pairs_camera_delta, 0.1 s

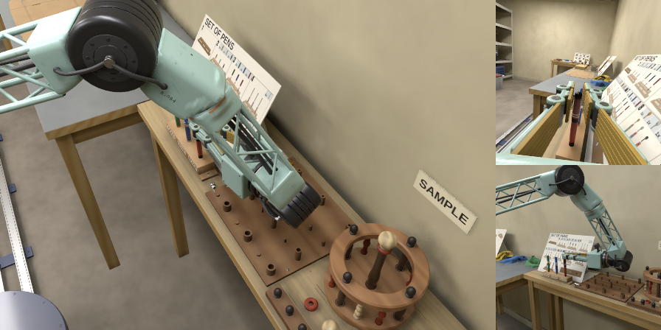R -119 -104 1105, -64 -53 56, 77 -45 45, 17. Camera 869, 0 -71 -71

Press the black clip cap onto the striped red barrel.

position x=+0 y=+2 z=+2 rotation rx=-0.3 ry=+1.0 rz=+1.9 grip=-17
